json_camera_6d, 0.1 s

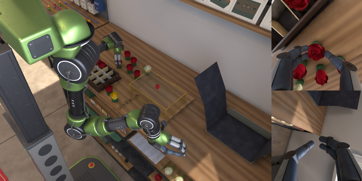R 182 255 1032, 78 56 28, 57 -45 -68, 13, tips 0 -15 146, 12 14 146, -12 14 147. L -118 -206 1756, 3 70 71, 6 -71 70, 39, tips 0 28 145, 12 -29 146, -12 -28 146. Base. Camera 1164, -3 -70 -71
{"right": {"position": [0.182, 0.255, 1.032], "rotation": [0.258, -0.691, 0.675, 0.573, -0.453, -0.683], "gripper": 0.013, "thumb": [0.000, -0.015, 0.146], "index": [0.012, 0.014, 0.146], "middle": [-0.012, 0.014, 0.147]}, "left": {"position": [-0.118, -0.206, 1.756], "rotation": [-0.998, -0.024, 0.064, 0.061, -0.711, 0.701], "gripper": 0.039, "thumb": [0.000, 0.028, 0.145], "index": [0.012, -0.029, 0.146], "middle": [-0.012, -0.028, 0.146]}, "base": [0.000, 0.000, 0.000]}

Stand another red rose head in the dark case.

{"right": {"position": [0.182, 0.255, 1.032], "rotation": [0.258, -0.691, 0.675, 0.573, -0.453, -0.683], "gripper": 0.012, "thumb": [0.000, -0.015, 0.146], "index": [0.012, 0.014, 0.146], "middle": [-0.012, 0.014, 0.147]}, "left": {"position": [-0.119, -0.220, 1.741], "rotation": [-0.998, -0.024, 0.064, 0.062, -0.711, 0.701], "gripper": 0.025, "thumb": [0.000, 0.020, 0.143], "index": [0.012, -0.020, 0.145], "middle": [-0.012, -0.023, 0.145]}, "base": [0.000, 0.000, 0.000]}
